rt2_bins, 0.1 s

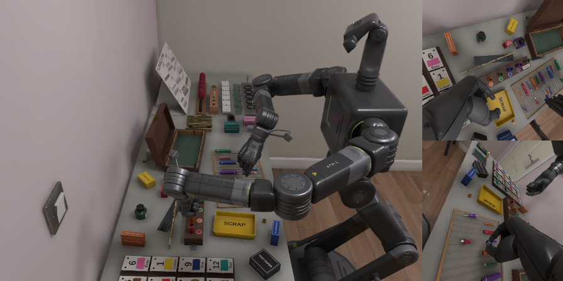R 352 -28 88, 15 -13 -98, 42 91 -6, 1, tips 15 36 124, 16 59 125, 7 45 63, -10 42 56, -22 42 51. L 518 220 170, -72 -46 -52, -64 18 74, 11, tips 15 -28 124, 15 -65 125, 6 -44 74, -10 -40 66, -22 -39 60. Base. Camera 493 1087 980, 0 -83 -56, -100 -2 2

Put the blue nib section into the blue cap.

0 135 132 131 131 130 104 255 128 128 128 128 128 128 128 128 128 128 128 128 128 128 128 128 128 128 128 128 128 224 128 128 128 128 128 128 128 128 128 128 128 128 128 128 128 128 128 128
